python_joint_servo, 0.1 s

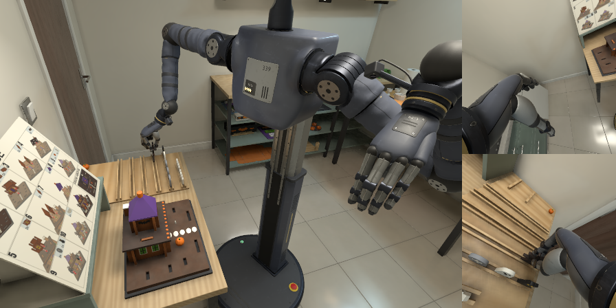R joints 13 96 -84 114 -26 -36 135, 268 -506 82, 0 0 -100, 91 -41 0, 2, tips 15 34 124, 24 50 126, 6 52 124, -10 40 60, -21 40 55. L joints -22 56 73 139 86 -109 18, 288 426 448, 0 0 -100, -100 0 0, 96, tips 15 12 123, 21 -106 124, 4 -106 125, -13 -107 122, -28 -104 102. Torso joints 898. Base. Camera 720 514 731, -58 -61 -54, -73 68 3
right.servo_j([0.233, 1.669, -1.472, 1.990, -0.450, -0.631, 2.362])
right.gripper.move(0.002)
right.move_thumb(0.015, 0.034, 0.124)
right.move_index(0.024, 0.050, 0.126)
right.move_middle(0.006, 0.052, 0.124)
right.move_ring(-0.010, 0.040, 0.060)
right.move_little(-0.021, 0.040, 0.055)
left.servo_j([-0.382, 0.985, 1.271, 2.428, 1.501, -1.896, 0.306])
left.gripper.move(0.096)
left.move_thumb(0.015, 0.012, 0.123)
left.move_index(0.021, -0.106, 0.124)
left.move_middle(0.004, -0.106, 0.125)
left.move_ring(-0.013, -0.107, 0.122)
left.move_little(-0.028, -0.104, 0.102)
torso.move(0.898)
base.move(0.000, 0.000, 0.000)

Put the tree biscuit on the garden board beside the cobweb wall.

right.servo_j([0.237, 1.718, -1.460, 2.043, -0.423, -0.630, 2.339])
right.gripper.move(0.000)
right.move_thumb(0.016, 0.048, 0.120)
right.move_index(0.022, 0.044, 0.123)
right.move_middle(0.005, 0.049, 0.123)
right.move_ring(-0.010, 0.040, 0.058)
right.move_little(-0.021, 0.040, 0.053)
left.servo_j([-0.382, 0.982, 1.274, 2.427, 1.501, -1.898, 0.302])
